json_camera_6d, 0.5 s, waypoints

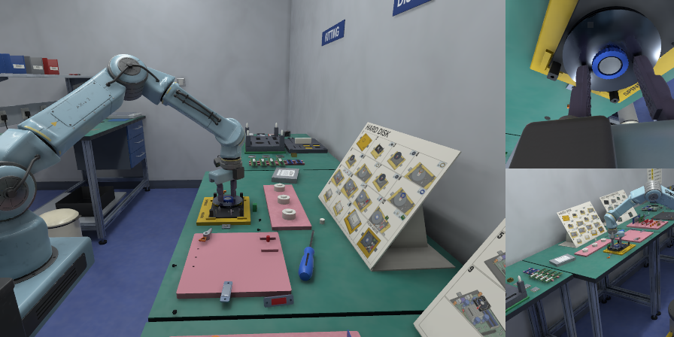R -67 81 967, 0 96 29, -69 21 -69, 43. Base. Camera 1219, 0 -96 -29
{"arm": {"position": [-0.067, 0.081, 0.967], "rotation": [0.725, 0.194, -0.661, -0.689, 0.211, -0.693], "gripper": 0.043}, "base": [0.000, 0.000, 0.000]}

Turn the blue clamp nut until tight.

{"arm": {"position": [-0.087, 0.078, 0.973], "rotation": [0.961, -0.077, 0.266, 0.277, 0.271, -0.922], "gripper": 0.043}, "base": [0.000, 0.000, 0.000]}
